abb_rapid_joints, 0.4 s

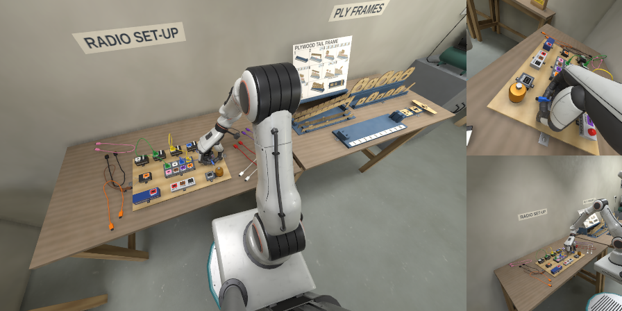R joints -1 28 110 -119 -75 85, 482 132 11, -20 -3 -98, -10 100 -1, 0, tips 25 52 155, 26 82 157, 9 62 107, -14 58 93, -30 56 84. Torso joints 508. Base. Camera 12 139 715, 57 -14 -81, -25 -97 0
MoveAbsJ [-1.0,28.1,109.6,-118.7,-75.1,84.9], vmax, fine, tool0;
g_MoveTo 0.0;
Set_thumb [25.2,52.5,154.7];
Set_index [25.6,81.7,156.9];
Set_middle [9.1,61.7,106.8];
Set_ring [-14.3,57.8,92.8];
Set_little [-30.4,56.3,83.6];
Set_torso [507.8];
Set_base [0.0,0.0,0.0];

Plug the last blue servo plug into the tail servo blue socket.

MoveAbsJ [-2.0,33.0,102.9,-120.0,-83.6,94.8], vmax, fine, tool0;
Set_thumb [21.5,52.4,154.8];
Set_index [25.7,80.4,156.5];
Set_middle [8.9,62.0,105.8];
Set_ring [-14.3,57.7,93.1];
Set_little [-29.9,55.6,83.7];
